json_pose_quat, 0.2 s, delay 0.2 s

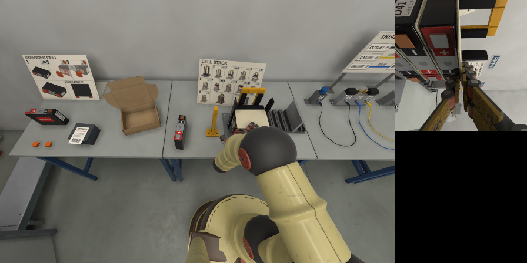R 529 -10 190, 85 -53 -1, 1 1 100, 2. Base. Camera 41 205 898, 50 9 -86, 17 -98 0
{"arm": {"position": [0.529, -0.010, 0.190], "rotation": [0.619, 0.618, 0.348, 0.338], "gripper": 0.002}, "base": [0.000, 0.000, 0.000]}

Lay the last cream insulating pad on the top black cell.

{"arm": {"position": [0.529, -0.011, 0.189], "gripper": 0.016}}
